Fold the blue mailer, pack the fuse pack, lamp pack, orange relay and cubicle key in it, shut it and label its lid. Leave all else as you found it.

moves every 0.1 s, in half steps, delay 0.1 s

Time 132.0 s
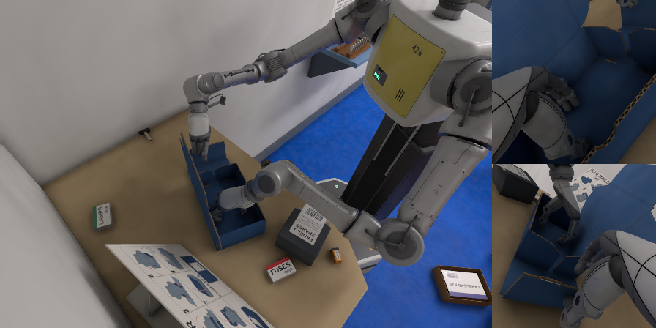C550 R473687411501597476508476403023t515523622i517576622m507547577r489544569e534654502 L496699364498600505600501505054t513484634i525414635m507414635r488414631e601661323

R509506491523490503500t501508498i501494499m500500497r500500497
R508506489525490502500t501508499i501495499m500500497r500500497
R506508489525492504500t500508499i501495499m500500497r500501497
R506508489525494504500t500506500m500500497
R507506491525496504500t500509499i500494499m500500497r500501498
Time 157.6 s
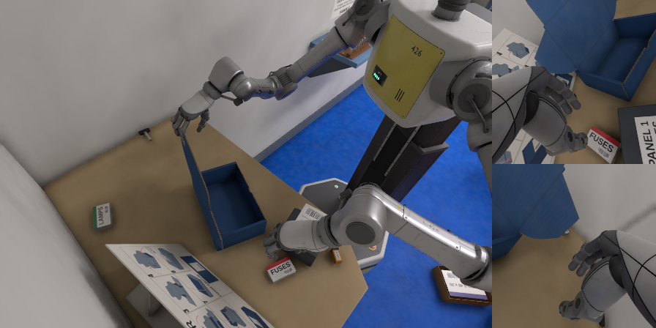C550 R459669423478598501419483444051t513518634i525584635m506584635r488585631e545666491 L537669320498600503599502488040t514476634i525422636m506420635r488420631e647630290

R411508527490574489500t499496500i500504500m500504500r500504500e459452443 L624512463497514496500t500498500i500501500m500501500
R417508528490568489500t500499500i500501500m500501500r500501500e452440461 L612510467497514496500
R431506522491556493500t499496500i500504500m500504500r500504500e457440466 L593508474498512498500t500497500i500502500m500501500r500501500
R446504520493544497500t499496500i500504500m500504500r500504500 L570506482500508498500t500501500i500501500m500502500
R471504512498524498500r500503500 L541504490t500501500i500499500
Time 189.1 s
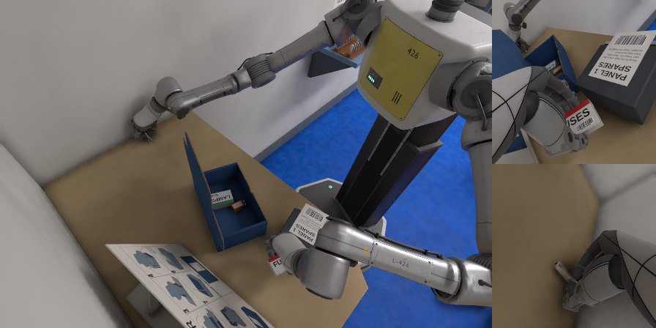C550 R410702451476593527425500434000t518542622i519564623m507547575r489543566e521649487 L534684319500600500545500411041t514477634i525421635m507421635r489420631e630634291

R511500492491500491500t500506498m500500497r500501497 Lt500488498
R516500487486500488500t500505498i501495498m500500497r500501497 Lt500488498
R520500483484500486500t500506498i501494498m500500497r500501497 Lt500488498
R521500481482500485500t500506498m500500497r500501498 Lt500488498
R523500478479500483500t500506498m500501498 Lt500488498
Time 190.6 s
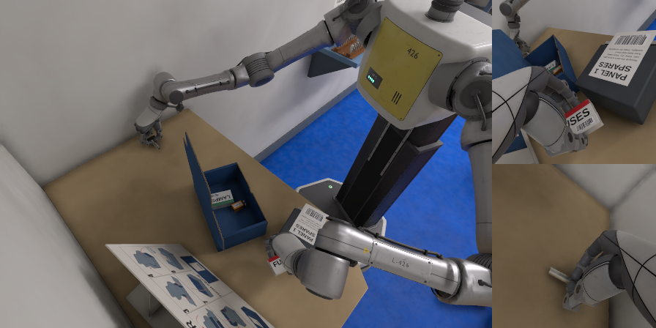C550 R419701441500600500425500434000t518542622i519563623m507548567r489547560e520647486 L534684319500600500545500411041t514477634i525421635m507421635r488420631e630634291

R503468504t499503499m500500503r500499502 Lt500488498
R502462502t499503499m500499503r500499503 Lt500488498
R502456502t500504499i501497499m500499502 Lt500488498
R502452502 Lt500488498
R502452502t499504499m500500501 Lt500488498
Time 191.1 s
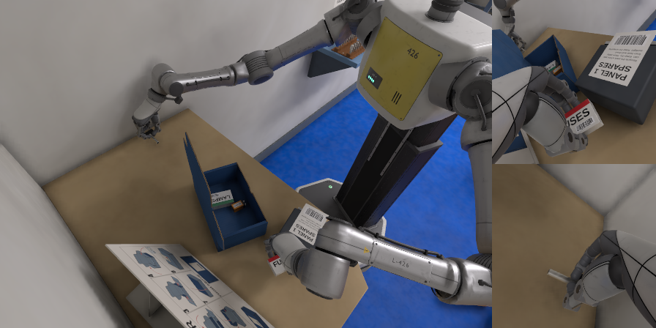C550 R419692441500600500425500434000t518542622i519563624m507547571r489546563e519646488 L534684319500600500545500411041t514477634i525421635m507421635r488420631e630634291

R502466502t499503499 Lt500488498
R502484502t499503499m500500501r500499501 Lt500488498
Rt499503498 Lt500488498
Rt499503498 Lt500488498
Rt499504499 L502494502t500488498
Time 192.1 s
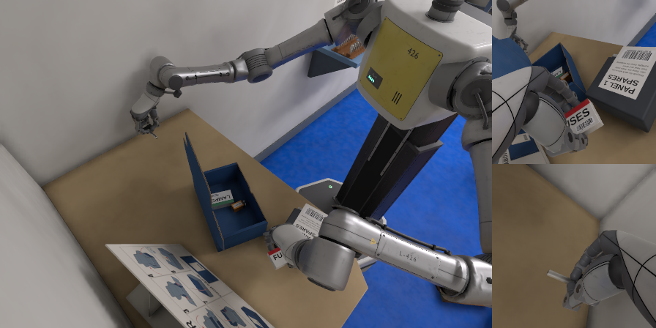C550 R419687441500600500425500434000t518542622i519563624m507547572r489545564e518645490 L532673321500600500545500411041t514477634i525421635m507421635r488420631e629630290

Rt499504499 L419478579t500488498
Rt499504499 L410504592t500488498
Rt499504499 L409512596500498500500t500488498
Rt499503498 L411516596t500488498
Rt499503498 L415524593t500488498
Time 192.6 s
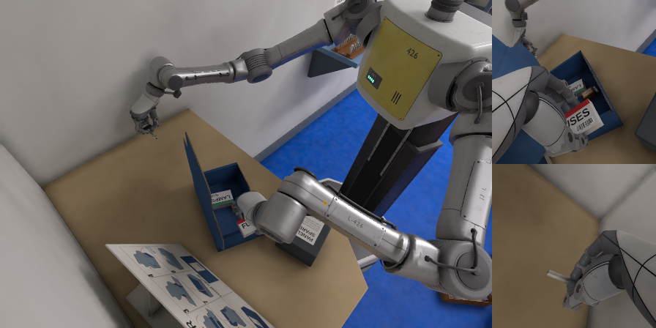C550 R419687441500600500425500434000t518543623i519563624m507547572r489545564e518645490 L511670341501600500547500412041t514477634i525421635m507421635r489421632e606632297

Rt499503499 L432552575t500488498
R502494502t499504499 L453586551t500488498
R502468500 L477602526t500488498
R506434497 L495598509t500488498
R531412493500492500500 L504578501t500488498
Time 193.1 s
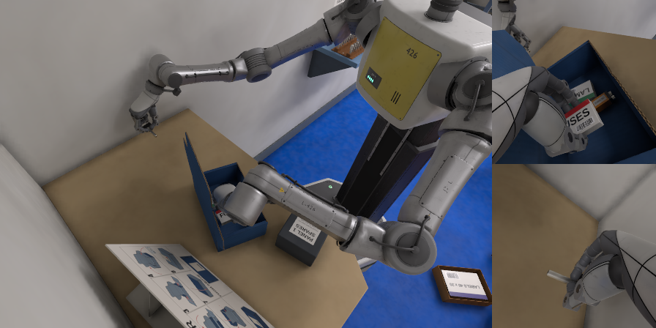C550 R419681441500600500425500434000t518542623i519563624m507547572r489545564e518644490 L497690356501600500547500412041t514477634i525421635m507421635r489421632e591642312

R567412486500482500500t499504498 L506558499t500490498i500505499
R602438481500470500500t499505498i500496498r500501499 L504532499t500496500i500502500m500501500r500501500
R629470473500462498500t500506498i501495498m500501499 Lt500501500i500499500m500499500r500499500
R643490471499458496500t500506497i501494497m500501498r500501498
R645494468499456496500t500507497i501493497m500500497r500501498 L502496500i500499500m500499500r500499500
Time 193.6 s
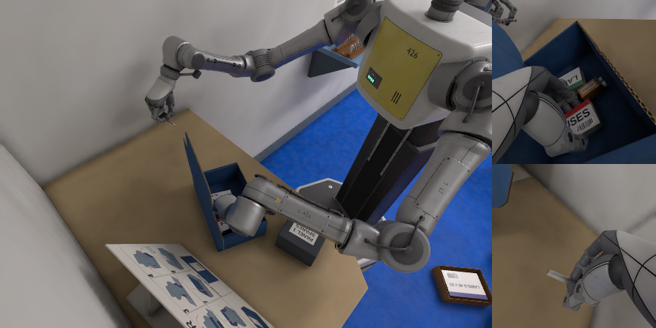C550 R441668436499600500441499419000t518543623i519563624m507548571r489546563e522650499 L497698356500600500547500412043t514479634i526420636m507420636r489420632e592646314

R642494465499456496500t500508497m500500497r500501498 L502474500t500501500i500499500m500499500r500499500
R639494457500454498500t500508497 L502444500t500502500i500498500m500498500r500497500
R617498432500452498500t500508497m500501499r500500499 L504412497500498502500t499505500i500495500m500495500r500495500
R590506400501450496500t500508496 L509394495t500501500i499500500m499500500r500499500
R562510372501452496500t500508496 L523392474505494503500i499500500m499500500r500499500
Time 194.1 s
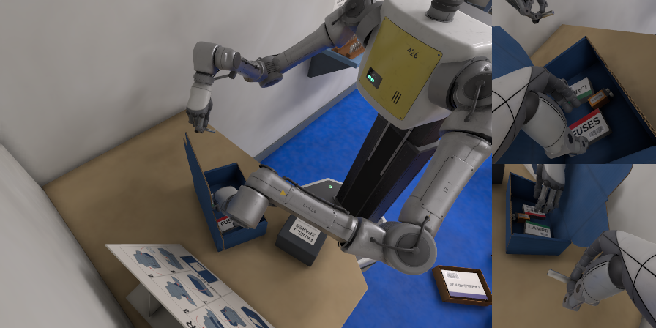C550 R474667423498600500477499403000t518543623i519563624m507549568r489546561e531660504 L498685355499600500548500412051t513482634i526416636m507416636r489416632e592642312

R544512358500452498500t500508496 L541404449509488505500t500498500r500501500
R535510355498454498500t500508497 L562430428511482506500t500498500i500501500m500501500r500503500
R534510358498456498500t500508497e479462384 L575454416513478508500t500494499i500504499m500502499r500505500
R532532372498460500500t500508497e492470388 L580470411514476510500t500498500i500503500m500503500r500502500
R528562389498464500500t500508496 L580476409514476510500t500499500i500501500m500501500r500504500
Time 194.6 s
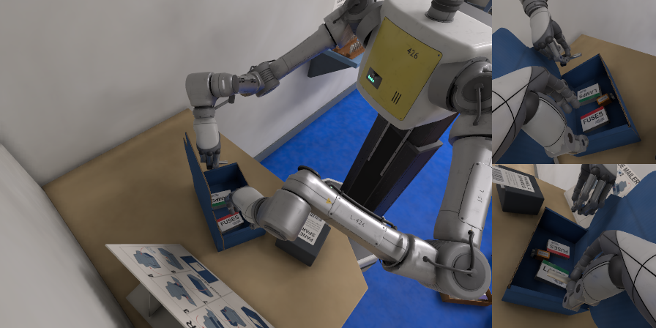C550 R484671387501600500518500402000t518543623i519563624m507549568r489546561e525653479 L510666340492599508559511420043t514478634i525420635m506418635r489420632e607636299

R518588431498478500500t500508496 L575480416514478510500t500495500i500502500m500502500
R508598473498490500500t500508496 L568480423513480508500t500498500
R502588498t500508497e514516498 L557484437511484506500t501496500i500505500m500505500r500503500e584484481
R501566504t500508497 L547486451507488505500t500501500i500501500m500501500
R499536504t499508497 L528492472505492503500t500496499i500501500
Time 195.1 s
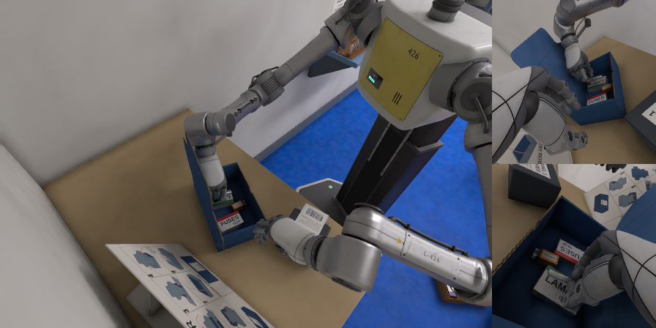C550 R487693375501600500532500405000t518543623i519563624m507549568r489546561e527653466 L527661320482597516571524434036t514475634i525424635m506423635r489424632e636633290

R502514502t500506497i501494497r500500499 L512496488t500501500m501500500
Rt500506497 Lt500499500
R501498504t499503498i500497498r499500500 Lt500496500i500503500m500502500
Rt499504499i500497499m500499502r500499502 Lt501491498i500505499m500503499
Rt499504499m500499503r500499503 Lt500501500i500499500m500501500
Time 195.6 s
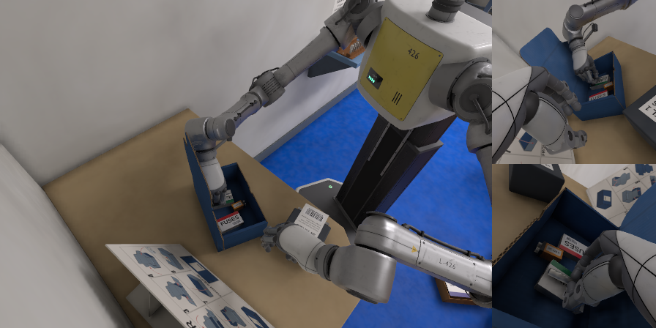C550 R486696375501600500532500405000t518542622i519563623m507549568r489546560e528654467 L529661317481597517572526436031t515472634i525425635m507423635r489425632e642632289

Rt499504499 Li500499501m500501501
Rt499504498m500500502r500500502 Li500498501
Rt499504498 Lm500501500
Rt499504498i501496498
Rt499504498
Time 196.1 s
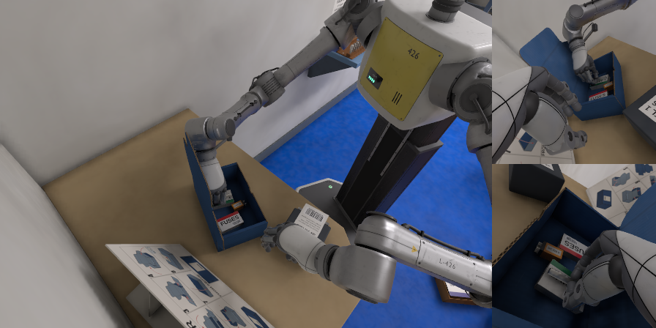C550 R486696375501600500532500405000t518543622i519563624m507548572r489545564e528654467 L529661317481597517572526436033t515474634i525425636m507425636r489425632e642632289

Rt499504498
Rt499502499i500498499
Rt500501500i500499500
Rt500499500i500501500
hold
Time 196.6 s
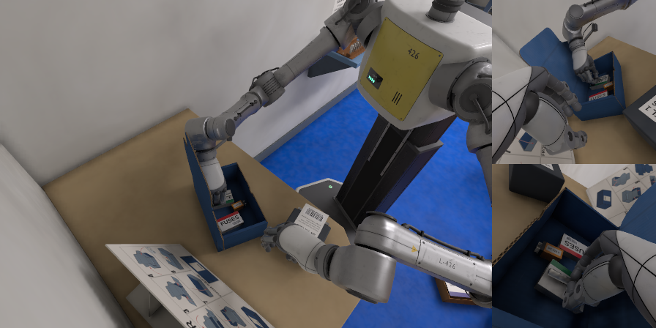C550 R486696375501600500532500405000t518542623i519563624m507548572r489546564e528654467 L529661317481597517572526436033t515474634i525425636m507425635r489425632e642632289

Rt500498500i500502500
Rt499495500i499503500m500499502r500499502
Rt499493500i499505500m500499505r500498505
Ri499503500m500500506r500499505
Ri500501500m500500505r500499504
Ri500499500r500500503
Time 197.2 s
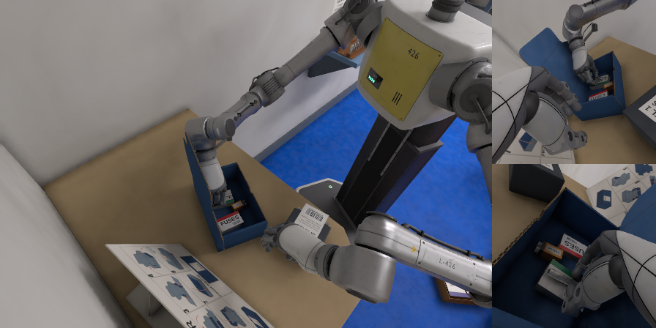C550 R486696375501600500532500405006t517535622i518568624m507547576r489544568e528654467 L529661317481597517572526436033t515474634i525425636m507425635r489425632e642632289

Rm499500502
hold
R501484504
R501452504m500500501
R501418506t500499500
R500390516498504500500
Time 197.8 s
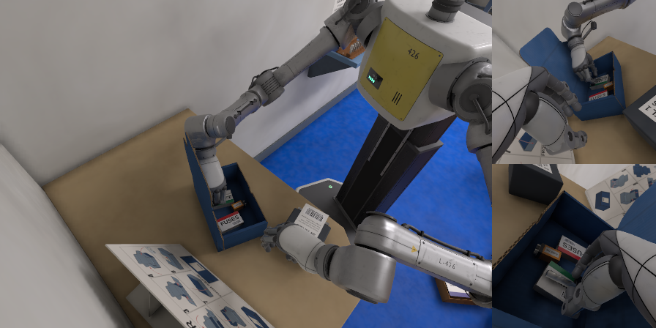C550 R486692375500600500532500405007t517534622i518568624m506547580r489544571e527653467 L529661317481597517572526436033t515474634i525425636m507425635r489425632e642632289

R498384541494508499500t500497500i500502500
R494404584488516498500
R492434621483522496500
R489458643481526495500t499497500i499503500
R489470643479526495500
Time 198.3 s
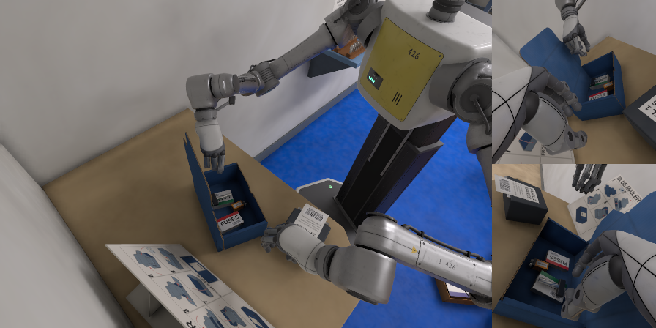C550 R485668390500600492521492403010t517532622i518570624m507547580r489544571e524653482 L529661317481597517572526436033t515474634i525425636m507425635r489425632e642632289

R490476635481526495500t499496500i499504500e544538607
R492480621483522496500t500498500i500501500e543530589
R494484598487518496500t500497500i500502500
R496488569492514497500
R497494537
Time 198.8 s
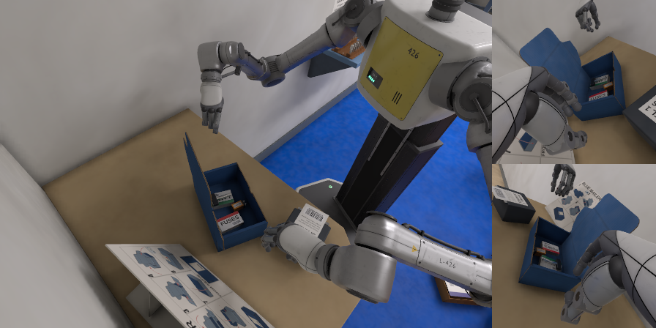C550 R483661421499597476501476403017t516528622i518573624m507547580r489544571e535662509 L529661317481597517572526436033t515474634i525425636m507425635r489425632e642632289

L500498502
hold
hold
hold
hold
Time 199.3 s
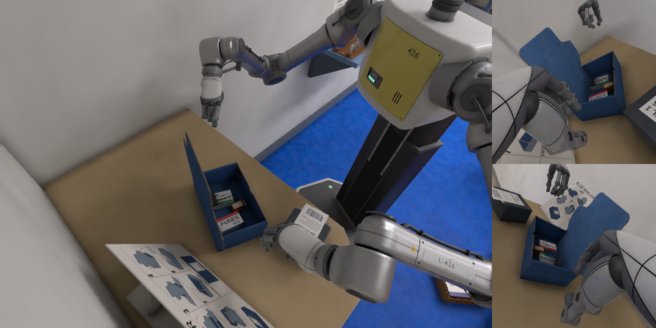C550 R482660425499597474497474403018t516526622i517575624m507547580r489544571e536663512 L529661317481597517572526436033t515474634i525425636m507425635r489425632e642632289

Rt500499502i500504503m500500503
Rt498491509i501514510m499503519r500498510
Rt495477512i504527512m499517540r499507537
R502498502t494469508i506529507m499550548r498536556
Rt496474501i503520500m501560532r499565546
Ri504509498m501545512r501559520
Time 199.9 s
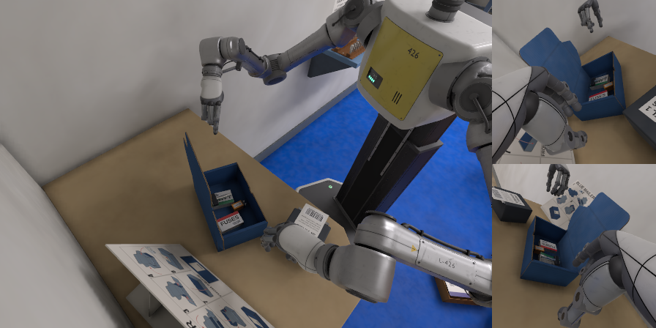C550 R482660425499597474497474403064t511504635i521603637m505566623r488552611e536663512 L529661317481597517572526436033t515474634i525425636m507425635r489425632e642632289

Rm501521501r501533502
Rr501513498
hold
Rt500502501i500498501m500498500r500499500 Lm500499500r500499500
R505494493498504500500 L499500506502494498500
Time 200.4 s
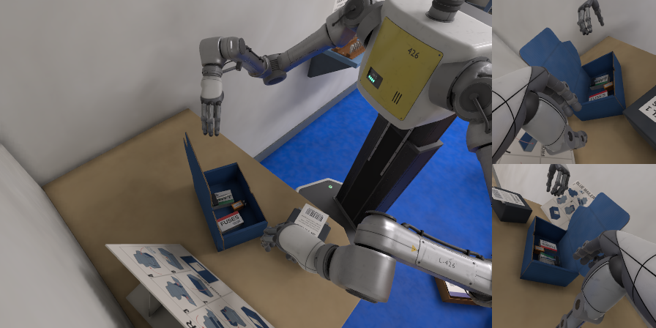C550 R482660425499597474497474403104t509490633i525612635m506612636r489613631e536663512 L529661317481597517572526436033t515474634i525425636m507425635r489425632e642632289

R508488485496510501500t500503501i500497501m500499500r500499500 L495504509505486495500t500501500i500499500m500499500
R511484478496514501500t501504500i500496500m500497500r500497500 L492506511509482495500r500499500
R511482476496514501500t500503501i500499500m500499500r500495500 L492506511509484495500i500499500m500499500
R510482474496514503500t500506501i500498501m500498500r500495500 L490506514509482495500t500501500i500499500r500499500
R511484476496514503500t500501500i500499500m500498500r500499500 L488506514509480493500m500499500
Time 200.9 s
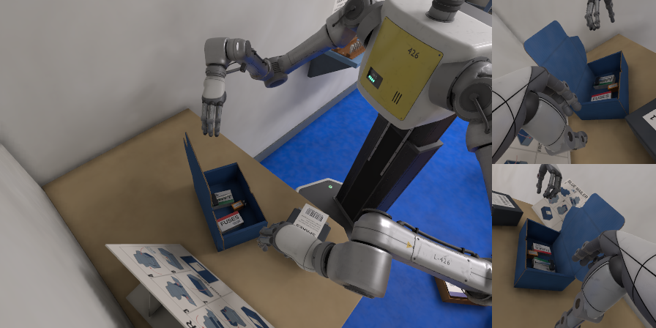C550 R484658421497596472489472405097t509495634i525607636m506609635r489608632e537665509 L528662319483596520580526445035t514474634i525424636m507424635r489423632e641634290

R513484476496514501500t500501499i500496500m500495500r500498500 L488508516511478492500t500502500i500499500m500499500r500499500
R511484478496514501500t501503499i500498499r500496500 L488508516511476492500
R511484476496514503500t501505499i500498499m500495500 L488508516511476492500i500498500m500498500r500498500
R513484476496514503500t501506499i500496500m500495500r500496500 L488508514511476492500i500499500m500499500
R511484476496514501500t500503500i500496500m500495500r500496500e509514466 L488508514511476492500t500502501i500498500m500498500
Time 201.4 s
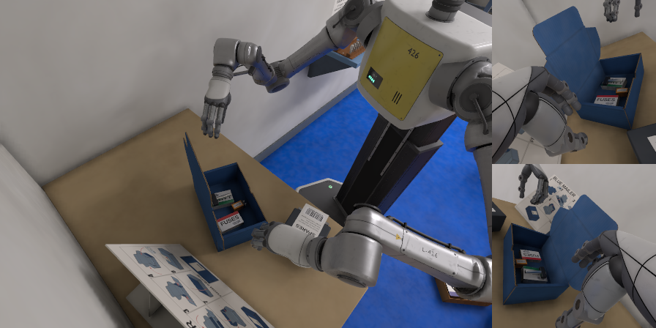C550 R486654414492595470477469408088t510500634i525604636m506604635r489603632e539667504 L524664322485595527590524465038t514476634i525423636m507422635r489422632e640637292

R511484476496514501500t501504500i500495500m500495500r500496500 L488510516511476492500m500499500
R511484476496514503500t501504500i500496500m500495500r500495500 L488510516511476492500t500502500i500498500m500498500r500498500
R513484478496514503500i500496500m500495500r500495500 L488508516511474492500t500500499i500500499m499500500r500499500
R511484478496514503500t501504500i500495500m500495500r500495500 L488508516511476492500t500501500i500499500m500499500r500498499
R511482476496514501500t501504500m500495500r500495500 L488508516511476490500
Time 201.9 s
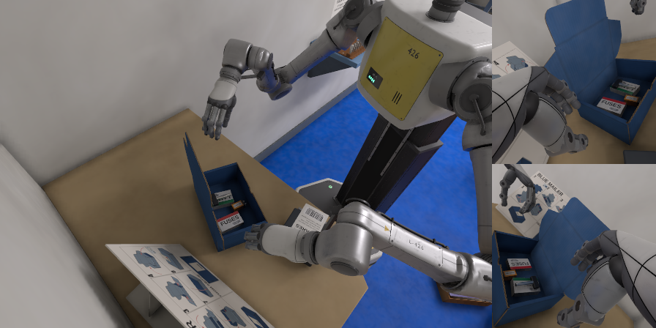C550 R488650407487594469466466412073t511507634i525597636m506595635r489596631e541670496 L521667326486593533597519488042t514478634i525420636m507420635r489420632e638643295

R511482476496514501500t501504500i500496500m500495500r500495500 L488510516511476490500t500502500i500498500m500498500r500498500
R511484476496514503500t501504500i500495500m500495500r500495500 L488510516511476492500t500501500m500499500r500499500
R511484476496516503500t501504500m500495500r500495500 L488510516511476492500t500502500i500498500m500498500r500499500
R510482474496516503500t501504500i500495500m500495500r500495500 L488508516511476492500t500501500i500499500m500499500
R508480471496516503500t501504500i500495500m500495500r500495500 L488508516511476492500t500502500i500498500m500498500r500498500
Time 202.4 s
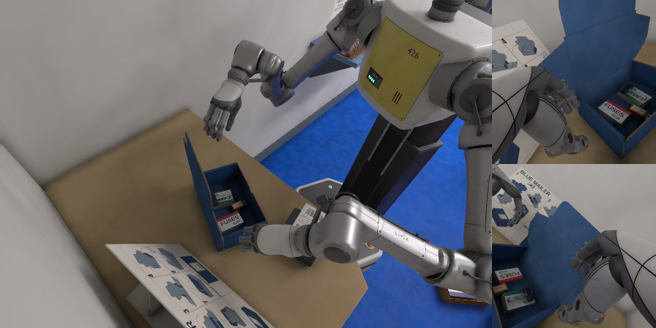C550 R490646400481593468455463419060t512513634i525589636m506587636r489588631e543671488 L517670330485590540599511511046t514480634i525418635m507418635r489418631e635650300

R506478469496518503500t501504500i500495500m500496500r500496500e496494462 L488508516511476492500t500501500i500499500m500499500r500499500
R500472462496522501500t501504500i500495500m500496500r500496500e486486462 L488508516511476492500t500502500i500498500m500498500r500498500
R493466454496526501500t501504500i500495500m500496500r500496500e470472464 L488508516511478492500t500501500i500499500m500499500r500499500
R477452437496534503500t501504500i500495500m500496500r500496500e448446449 L490508516509480493500t500501500i500499500m500499500r500498500
R457436417497544505500t501504500i500495500m500496500r500496500e424414436 L492506513507482493500r500499500
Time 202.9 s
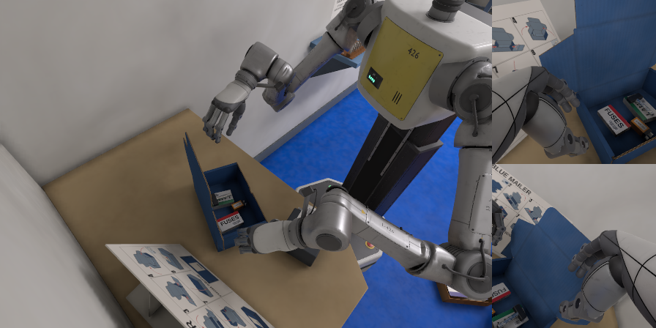C550 R490640390475592469441460430046t513519634i525582636m506580636r489581632e540669478 L514673333482587546594502533050t513482634i525416635m507416636r489416631e631657305

R450428408497548505500t501504500i500496500r500497500e422396423 L492506511507482493500t500501500i500499500m500499500r500499500
R451430412497546505500t501504500i500496500m500497500r500497500e430386423 L494506511507484495500
R459442429499538504500e442390438 L494504511507486495500t500502500i500499500m500499500r500499500
R466452448498530502500t500501500e453402456 L496504511505486495500t500501500i500499500
R480470475498518502500t500505499i500497499m500498499e472438478 L498502510504490497500
